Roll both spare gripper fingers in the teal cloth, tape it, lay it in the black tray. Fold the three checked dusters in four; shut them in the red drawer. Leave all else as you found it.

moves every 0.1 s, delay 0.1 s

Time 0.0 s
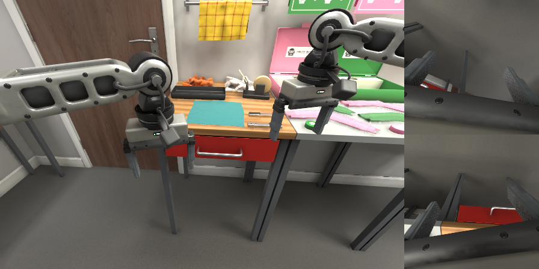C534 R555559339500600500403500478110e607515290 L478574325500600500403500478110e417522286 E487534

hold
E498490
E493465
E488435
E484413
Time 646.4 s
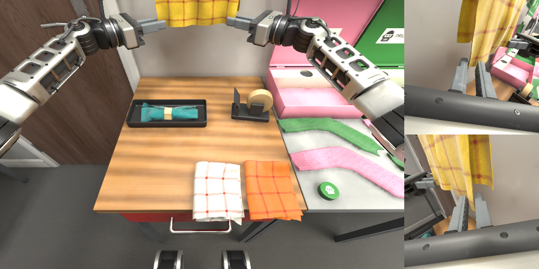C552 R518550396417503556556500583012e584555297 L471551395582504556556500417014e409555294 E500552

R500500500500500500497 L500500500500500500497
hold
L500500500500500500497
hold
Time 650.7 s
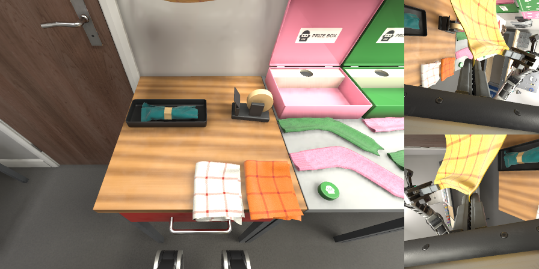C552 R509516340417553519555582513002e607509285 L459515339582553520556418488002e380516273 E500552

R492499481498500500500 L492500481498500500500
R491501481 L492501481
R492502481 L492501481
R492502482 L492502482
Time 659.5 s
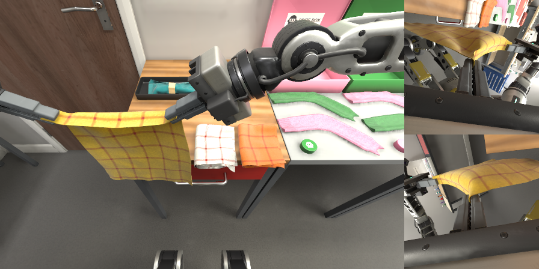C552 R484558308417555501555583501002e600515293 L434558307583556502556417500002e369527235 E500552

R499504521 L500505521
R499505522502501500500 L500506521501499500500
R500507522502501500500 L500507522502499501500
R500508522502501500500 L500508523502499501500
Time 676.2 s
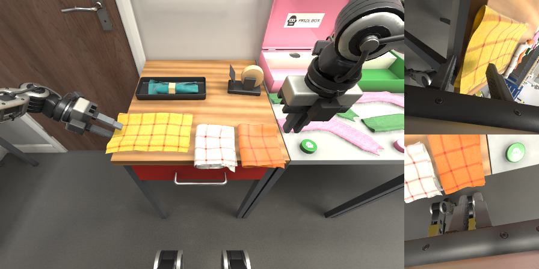C552 R549576315500600509600500501011e610503277 L432611340576565500565424501045e384543276 E500552

L500500500500500500486
hold
hold
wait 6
L501496500500500502500
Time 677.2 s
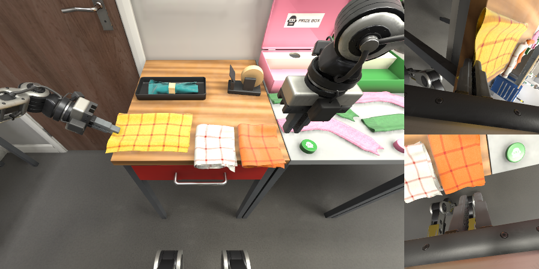C552 R549576315500600509600500501011e610503277 L432611340576564500564424501003e384543276 E500552

L503491500501500505500
L504487501501500506500
L505487501500500506500
L506487501500500508500
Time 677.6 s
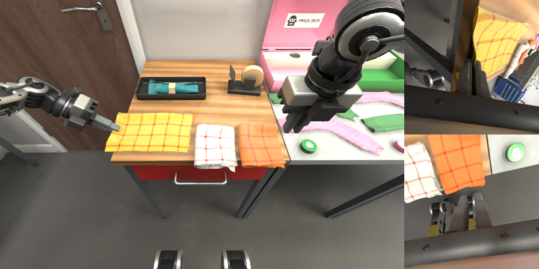C552 R549576315500600509600500501011e610503277 L433607341573569501569427500003e382540275 E500552

L507487500500500510500
L508486500500500511500
L509487500500500512500
L509487500500500512500
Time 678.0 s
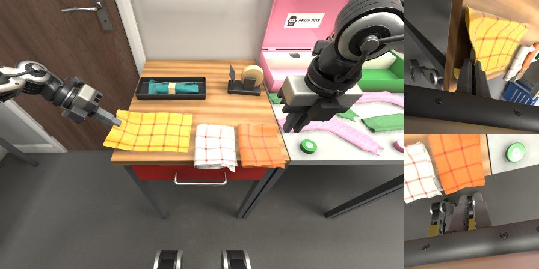C552 R549576315500600509600500501011e610503277 L436602341562578501578438501003e381534275 E500552

L510487500500500512500
L512488500499500512500
L513489499499500513500
L514490500500500514500
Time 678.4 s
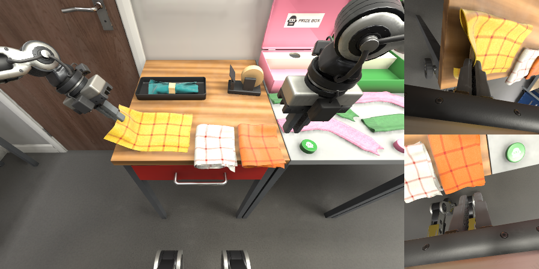C552 R549576315500600509600500501011e610503277 L440596341547588501588453501003e383528278 E500552

L514490500500500514500e514481516
L514490500500500514500
L515491500500500514500
L516494500500500515500
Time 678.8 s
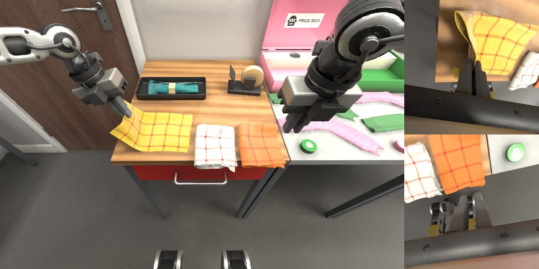C552 R549576315500600509600500501011e610503277 L446592341528596501596472501003e389521285 E500552

L517496501500500515500
L518497500499500515500
L518497500499500515500
L519498500500500516500
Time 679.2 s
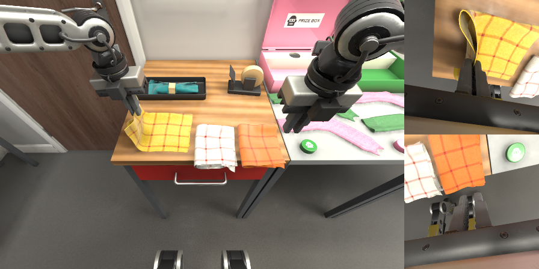C552 R549576315500600509600500501011e610503277 L455590341503600500600497501003e403514296 E500552

L519500500500500515500
L518502500500500514500
L518505500500500513500
L519507500500500512500
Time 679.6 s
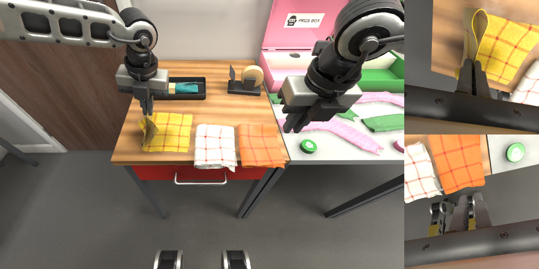C552 R549576315500600509600500501011e610503277 L462590341483599500599517501003e415512302 E500552

L519508500500500512500
L518508500500500512500
L517508499500500512500
L516510499500500510500
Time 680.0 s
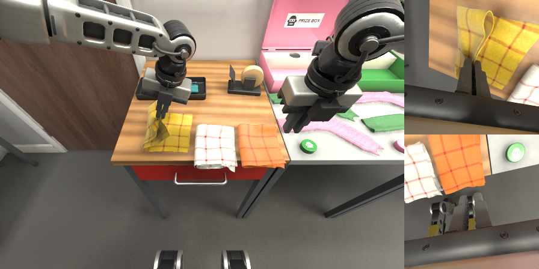C552 R549576315500600509600500501011e610503277 L470593341465594500594535501003e431514307 E500552

L515511500500501508500
L514512500500501507500
L514513500500500507500
L514514500500500507500
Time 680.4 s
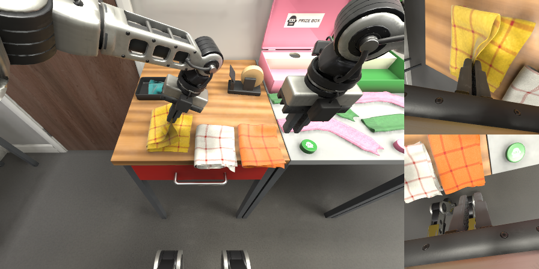C552 R549576315500600509600500501011e610503277 L476597341453588500588547501003e445518308 E500552

L513512499500500506500
L508507499501500504500
hold
L500500501500500500500
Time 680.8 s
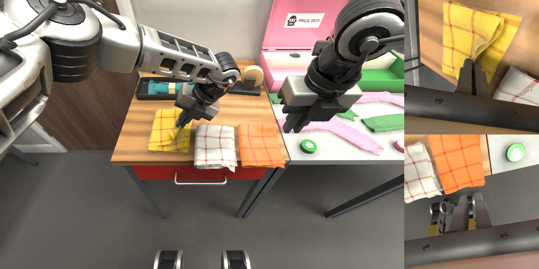C552 R549576315500600509600500501011e610503277 L481602340446584500584554501003e455524308 E500552

hold
hold
hold
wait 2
L502503500500500503500
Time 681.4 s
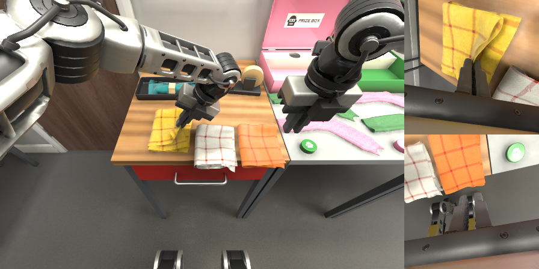C552 R549576315500600509600500501011e610503277 L481602341446584500584554501003e456524308 E500552

L504506500500500505500
L505507499499500507500
L505505500500500507500
L505506500500500506500
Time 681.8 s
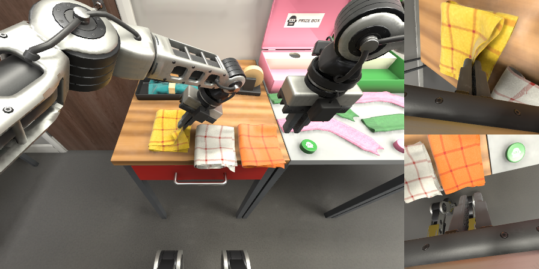C552 R549576315500600509600500501011e610503277 L483604341440580499580560501003e461528307 E500552

L505506500500501506500
L505506499500501507500
L505505499500500506500e516517493
L503503499500500504500e508512495
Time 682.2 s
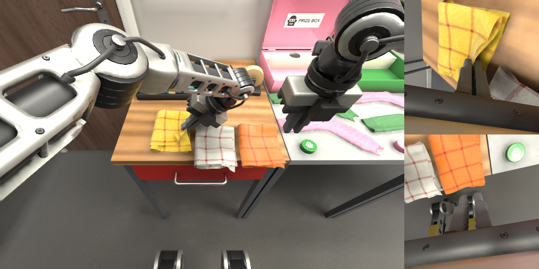C552 R549576315500600509600500501011e610503277 L485607340433574499574567500003e469533304 E500552

hold
hold
hold
L499500501500500499500
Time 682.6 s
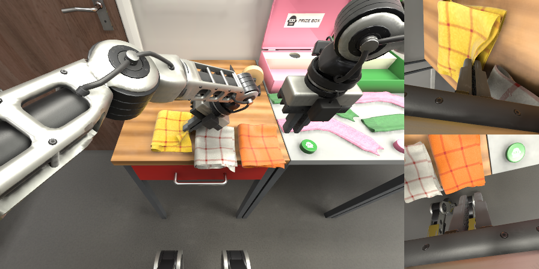C552 R549576315500600509600500501011e610503277 L486608340430572500572570500003e471536303 E500552

L498500501500499498500
L497499501500499497500
L497499501500500497500
hold
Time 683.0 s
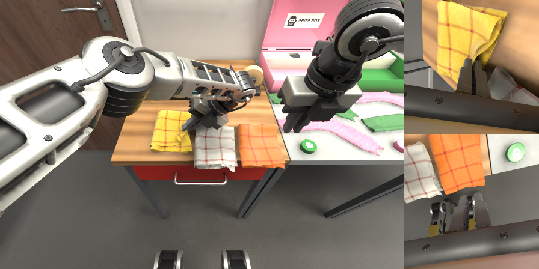C552 R549576315500600509600500501011e610503277 L485607340432574499574568501003e469535304 E500552

hold
hold
L500500500500500500511
hold
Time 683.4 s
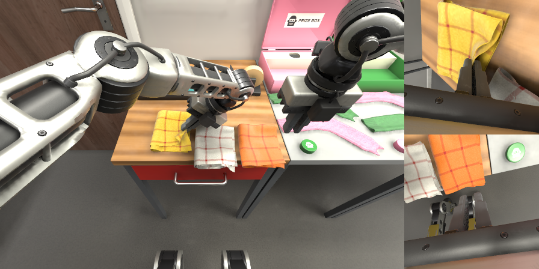C552 R549576315500600509600500501011e610503277 L485607341433575499575567501003e468535304 E500552

hold
hold
hold
hold
L506496500500500497500
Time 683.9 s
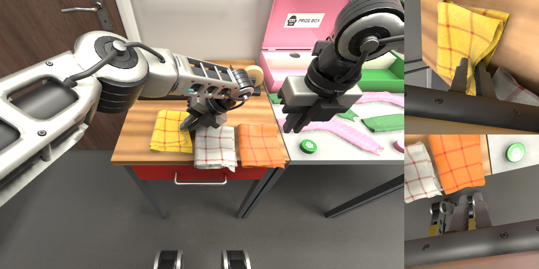C552 R549576315500600509600500501011e610503277 L485607341433575499575567501014e468535304 E500552

L511491500500500495500
L512489500500500494500
L509489500500500493500
L506488500500500489500
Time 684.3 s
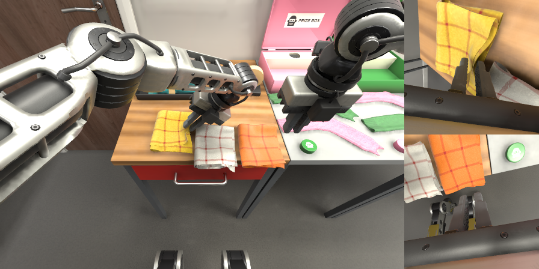C552 R549576315500600509600500501011e610503277 L488604341438579499579562501014e467532305 E500552

L502487500500500485500
L498486500500500484500
L496487499500500484500
L492490499500500485500
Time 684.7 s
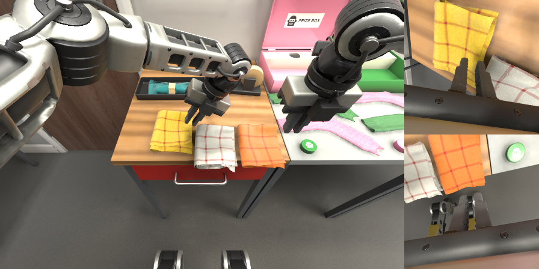C552 R549576315500600509600500501011e611503277 L489599341455589500589545501014e455524308 E500552

L488493499500500486500
L485495498500499487500
L483495498500499487500
L483496497500500487500
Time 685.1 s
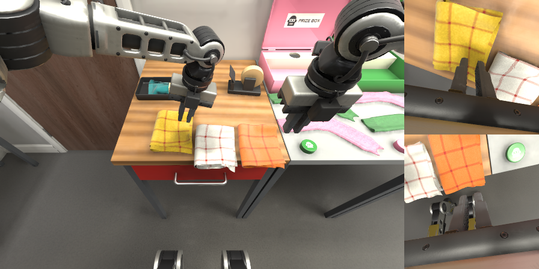C552 R549576315500600509600500501011e611503277 L484595340477597500597523501014e433519308 E500552

L484496497500500488500
L491497498500500493500
hold
hold
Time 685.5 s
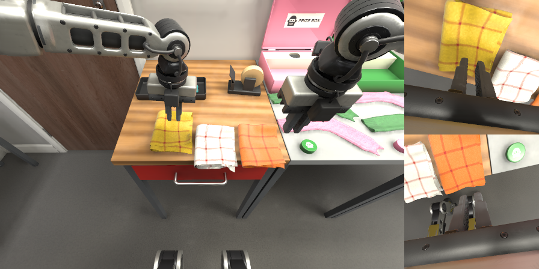C552 R549576315500600509600500501011e611503277 L479593339491600501600509501014e423519306 E500552

L500501500499500500500
hold
hold
L496506498500500498540
